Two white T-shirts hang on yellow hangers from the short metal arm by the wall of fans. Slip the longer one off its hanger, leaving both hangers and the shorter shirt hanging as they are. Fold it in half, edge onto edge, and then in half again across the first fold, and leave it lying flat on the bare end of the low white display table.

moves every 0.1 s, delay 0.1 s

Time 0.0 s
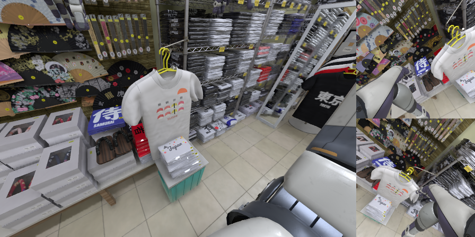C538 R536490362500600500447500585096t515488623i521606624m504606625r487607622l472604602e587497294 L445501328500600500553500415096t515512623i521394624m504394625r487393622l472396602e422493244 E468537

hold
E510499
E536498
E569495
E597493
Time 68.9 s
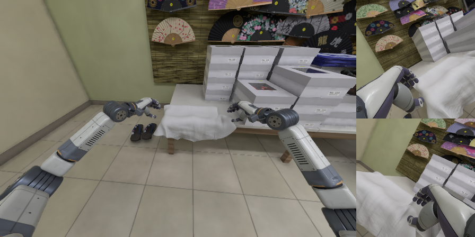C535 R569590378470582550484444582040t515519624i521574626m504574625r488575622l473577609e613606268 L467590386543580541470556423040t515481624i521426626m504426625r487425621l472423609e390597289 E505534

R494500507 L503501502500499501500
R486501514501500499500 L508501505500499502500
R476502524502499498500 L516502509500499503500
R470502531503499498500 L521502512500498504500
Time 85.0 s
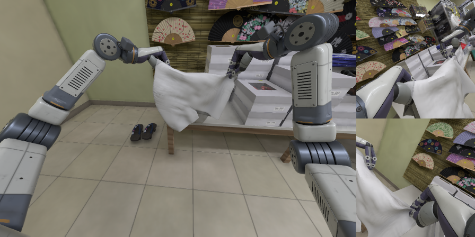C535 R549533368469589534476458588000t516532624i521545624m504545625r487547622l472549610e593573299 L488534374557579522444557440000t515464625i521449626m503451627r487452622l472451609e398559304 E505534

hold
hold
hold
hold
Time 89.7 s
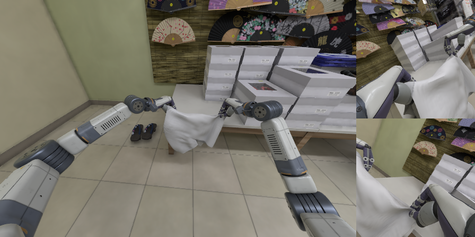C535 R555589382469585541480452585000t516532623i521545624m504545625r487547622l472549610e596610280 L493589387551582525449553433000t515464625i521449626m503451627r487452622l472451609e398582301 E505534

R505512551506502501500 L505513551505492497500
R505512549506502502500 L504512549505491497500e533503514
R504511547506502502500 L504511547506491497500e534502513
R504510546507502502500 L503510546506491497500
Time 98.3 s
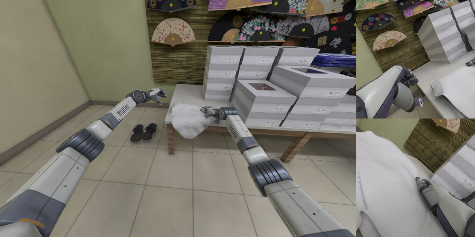C535 R549623416492594532481467592029t555604574i527643597m504653602r483645597l460623585e572599298 L472590429542578545473559423041t515481625i521426625m504425625r488425622l472423609e419579312 E505534

hold
hold
hold
hold
hold
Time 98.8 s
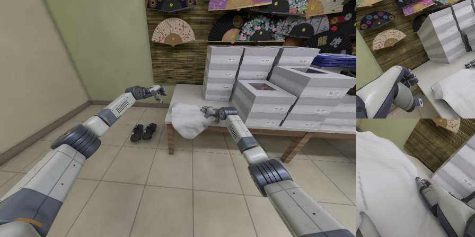C535 R549623416492594532481467592029t555604574i527643597m504653602r483645597l460623585e572599298 L472587427541580543473556421041t515481625i521426625m504425625r488425622l472423609e417575312 E505534

Rt502498502
Lt501499500i500499500
Lt518490500i501489501m500494502r500499500
Lt542472492i503464495m500473503r499487502l499495499
Lt550452476i505443480m500452497r497465498l495484497
Lt533439460i505448473m500440483r496449488l491468488
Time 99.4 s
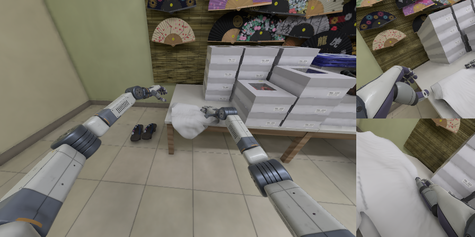C535 R550623416492594532481467592030t556604574i527643597m504653602r483645597l460623585e572599298 L472587428541580543473556421047t557456617i524389620m504397629r487409624l470417608e417575312 E505534

Lt501441457i503471481m501456480r496448476l491465482
Lt487462471m501477485l494476484
Rt500499502 Li500495495m500490491r499489491
Lt491495499m500492492r499494494l498493493
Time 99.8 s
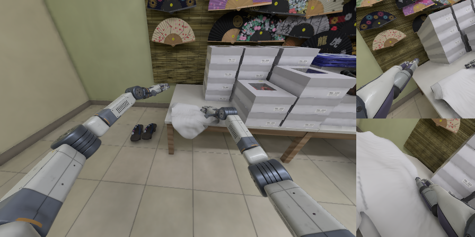C535 R550623416492594532481467592029t555604574i527643597m504653602r483645597l460623585e572599298 L472587428541580543473556421027t560398575i527359600m505352608r483359601l461382590e417575312 E505534

Rt499499501
Rt499499501 L505504498499499501500
Rt498500501 L514511494497498504500t499499499
R501505499t496501502 L525520489495496507500t501500499
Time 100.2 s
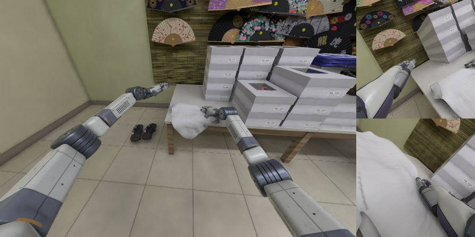C535 R549623416492594532481467592029t554604574i527643597m504653602r483645597l460623585e572599298 L473588427540581543474555421030t556396575i526357597m504347602r482355597l460378586e417575312 E505534

Rt495501502 L535529484494493509500
Rt497500502i500499502 L541534481493492511500t501500500l500500499
L543535481493491512500t499500500
L541534482493491512500e529502506
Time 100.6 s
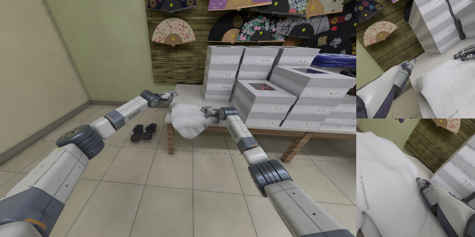C535 R549623416492594532480467592029t553605574i526644597m504653602r483645597l460623585e572599298 L487600420525589538474544414030t557396574i526357597m504347602r482355597l460378586e420575313 E505534

L539534482493492511500t501500500
L531532486494494509500t499499500
Ri500500501 L520530491496496505500
L508527497
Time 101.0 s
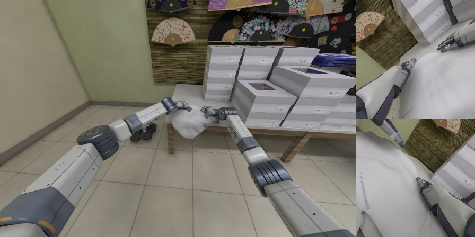C535 R549623416492594532480467592028t553605574i527643598m504653602r483645597l460623585e572599298 L500613414509594532478533408029t557396574i526357597m504347602r482355597l460378585e432577315 E505534

L503526499499500501500t499500500
R501505500499501499500 L501523502t501500500
R502506500499503499500 L500520504499503500500t500501500r500501501
R502507500499505499500i500500499 L500513509500505500500t500500501
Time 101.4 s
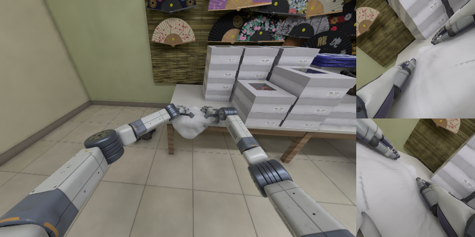C535 R549623416493594533481467592028t553605574i527643598m504653602r483645597l460623585e572599298 L502622414508594532477533408031t556396574i526355595m505345600r482354596l460377585e437582315 E505534

R502508500498507499500 L500510513499507500500i501502502
R502506500499508499500 L501505514499507500500m499503503l500500501
R502501500501507499500i500500499 L501499512500506500500t500499500
R501492496504504499500i500501498e508507495 L500489506502503499500i501503503m499503503r501503503
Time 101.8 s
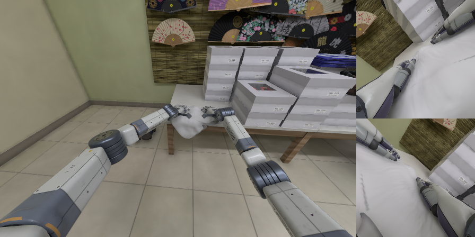C535 R550623416496594534489466593028t553605575i527641600m504653602r483645597l460623585e571600298 L503623419511594533470535411031t556396575i526355595m505346601r482354596l460377584e439582315 E505534

R500478490507500500500t498500501i500501497 L500476495506498498500t501500499m500502503
R498473478508498501500i500505492 L499471479507496497500t495498500m500501501r500501501e466498498
R496480463506498501500t502500499i500505493 L498480462505497498500t498499500i500499500m500499499r500499499
R495494453t504500499i500500499 L496494452t497499500i499499499
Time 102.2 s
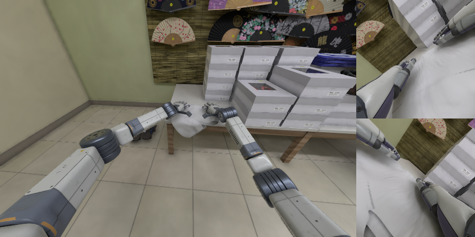C535 R549615410496590542489457590028t551604576i526642599m504654602r483645597l460623585e576605294 L502614414513590541473543414027t555396574i527358598m504348604r483356599l460377585e433581315 E505534

R495501450i500499500 L495502449t502501500r500499499
R496507458i500499500 L495508458
R498516472t501500500i501504495 L497516472i500499499e484511492
R499523485 L499522485499500500500e493511494
